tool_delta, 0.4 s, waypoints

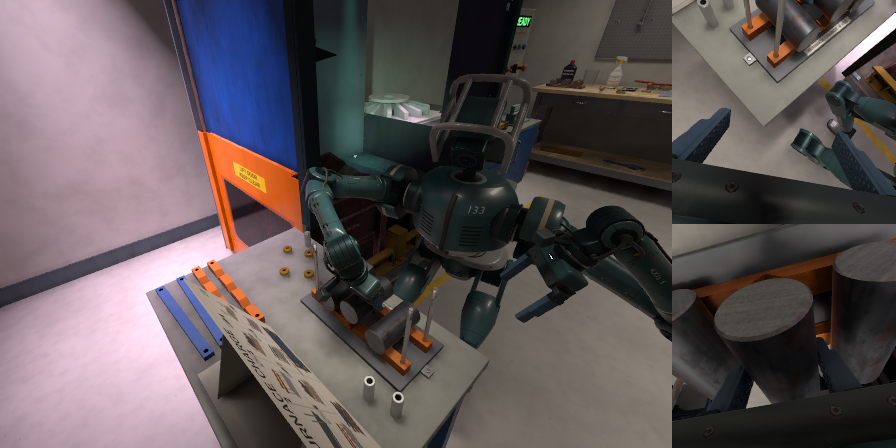R 71 568 557, 30 92 26, -66 1 75, 61. L 368 464 467, -51 85 11, 20 0 98, 110. Base. Camera 1369, -1 52 85, 100 2 0

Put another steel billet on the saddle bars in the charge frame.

R507500513500499500490 L500501499
